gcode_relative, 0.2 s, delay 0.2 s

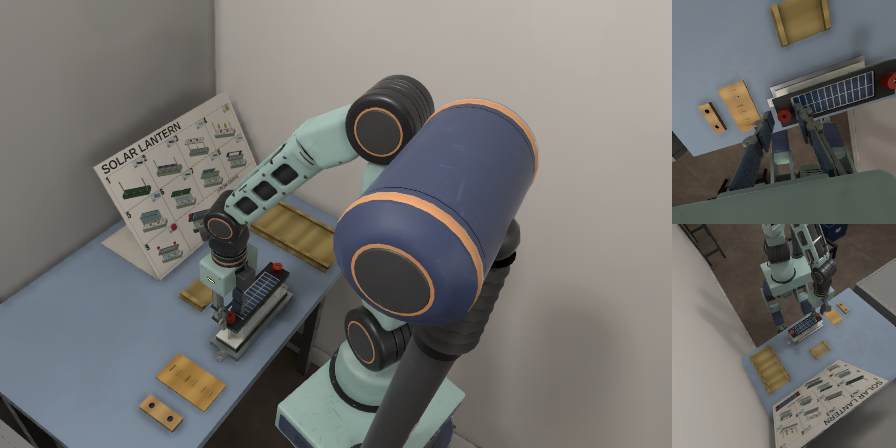R 332 80 129, 0 -1 -100, 15 -99 0, 38. Base. Camera -154 472 1025, 41 -59 -70, -72 -68 15

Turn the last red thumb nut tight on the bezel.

G91 G1 X0.0 Y0.0 Z0.0 A0.0 B0.0 C0.0 S0.3
